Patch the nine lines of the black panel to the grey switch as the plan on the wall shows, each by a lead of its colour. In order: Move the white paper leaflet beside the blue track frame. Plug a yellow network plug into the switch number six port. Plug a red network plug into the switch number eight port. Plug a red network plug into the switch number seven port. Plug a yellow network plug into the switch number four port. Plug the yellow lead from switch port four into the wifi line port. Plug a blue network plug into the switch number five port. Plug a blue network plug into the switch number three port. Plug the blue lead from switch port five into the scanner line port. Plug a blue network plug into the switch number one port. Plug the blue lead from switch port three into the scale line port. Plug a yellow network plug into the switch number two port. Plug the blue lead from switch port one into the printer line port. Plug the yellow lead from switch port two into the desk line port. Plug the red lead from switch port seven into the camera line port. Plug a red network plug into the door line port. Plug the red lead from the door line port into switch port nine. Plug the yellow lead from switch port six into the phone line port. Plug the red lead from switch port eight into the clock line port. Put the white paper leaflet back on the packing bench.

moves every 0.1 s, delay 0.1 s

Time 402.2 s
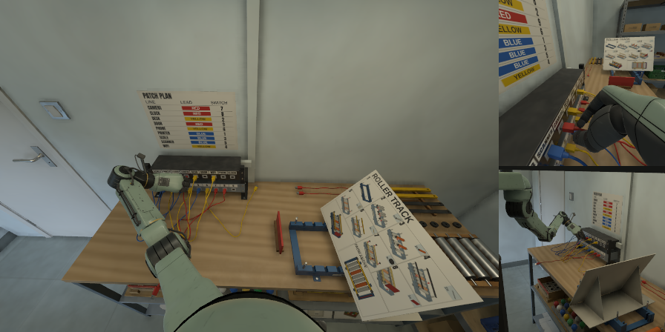C542 R417655395507580559599500489000t519543649i522570650m508552589r486548579e440630300 E500541

Rt500505500i500500499
R500500502t500505500
R499500508t501507497i502490497
R499500514t503522490i505474490m500500497r500500497
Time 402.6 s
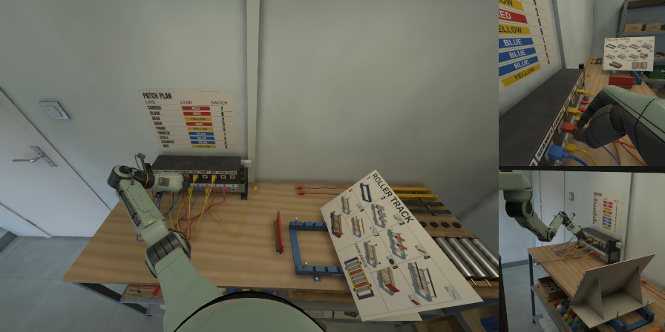C542 R417655396507580559599500489000t519548649i521570650m508552589r486548579e440630301 E500541

R499500515t506536481i508460480m500500496r500500496
R498500516t508539479i509457476m500500496
R498501515t507535482i508460479m500500496r500500497
R498502515t506530485i507464482m500500496r500500497
